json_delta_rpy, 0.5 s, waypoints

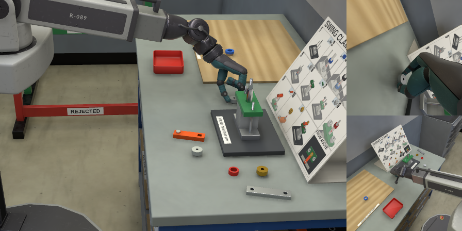R 688 98 876, 10 -38 -92, 98 18 3, 5, tips 14 29 122, 15 65 123, 7 32 70, -8 29 65, -16 31 57. Camera 589 -1377 1661, -5 86 -50, 100 7 3

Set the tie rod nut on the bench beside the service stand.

{"arm": {"position": {"x": 0.2, "y": 0.1, "z": 11.8}, "grip": 0.09, "thumb": {"thumb_x": 0.0, "thumb_y": -2.7, "thumb_z": 0.2}, "index": {"index_x": 0.1, "index_y": 2.7, "index_z": 0.1}, "middle": {"middle_x": -0.1, "middle_y": -0.4, "middle_z": 0.6}, "ring": {"ring_x": 0.2, "ring_y": 0.4, "ring_z": 0.2}, "little": {"little_x": 0.9, "little_y": 0.0, "little_z": 0.0}}}
